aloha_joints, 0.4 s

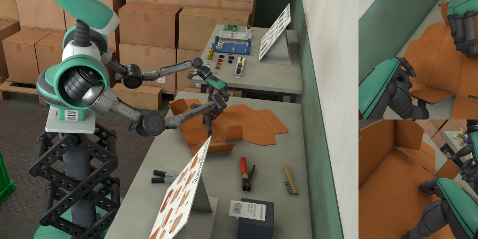R joints 56 5 -38 56 65 -76 -64, 570 19 14, 1 4 -100, 4 100 4, 96, tips 15 -15 121, 21 106 124, 4 107 125, -12 107 122, -28 103 103. L joints 46 15 -9 67 49 -66 -47, 667 192 55, 18 -8 -98, -69 69 -19, 31, tips 16 -15 107, 16 -78 107, 6 -43 74, -10 -40 66, -21 -39 60. Torso joints 237. Base. Camera 157 -1586 993, 15 86 -49, 99 -16 2
[0.811, 0.268, -0.160, 1.163, 0.849, -1.160, -0.813, 0.32, 0.016, -0.015, 0.107, 0.016, -0.078, 0.107, 0.006, -0.043, 0.074, -0.010, -0.040, 0.066, -0.021, -0.039, 0.060, 0.983, 0.092, -0.661, 0.969, 1.141, -1.328, -1.112, 1.00, 0.015, -0.015, 0.121, 0.021, 0.106, 0.124, 0.004, 0.107, 0.125, -0.012, 0.107, 0.122, -0.028, 0.103, 0.103, 0.237, 0.000, 0.000, 0.000]

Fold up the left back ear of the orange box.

[0.879, 0.202, -0.371, 1.145, 0.637, -1.090, -0.438, 0.31, 0.016, -0.016, 0.107, 0.016, -0.079, 0.107, 0.006, -0.043, 0.074, -0.010, -0.040, 0.066, -0.021, -0.040, 0.059, 0.987, 0.077, -0.669, 0.904, 1.136, -1.318, -1.144, 0.95, 0.010, -0.007, 0.123, 0.021, 0.106, 0.124, 0.004, 0.090, 0.127, -0.012, 0.106, 0.122, -0.028, 0.104, 0.102, 0.235, 0.000, 0.000, 0.000]
